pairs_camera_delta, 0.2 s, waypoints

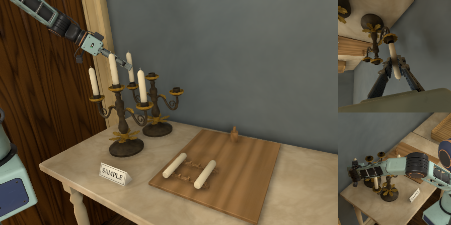R -179 -199 934, 79 43 44, -31 -33 89, 19. Camera 428, -8 -93 -37

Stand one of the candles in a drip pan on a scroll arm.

position x=+0 y=+2 z=+1 rotation rx=+0.0 ry=+0.1 rz=+0.1 grip=-7
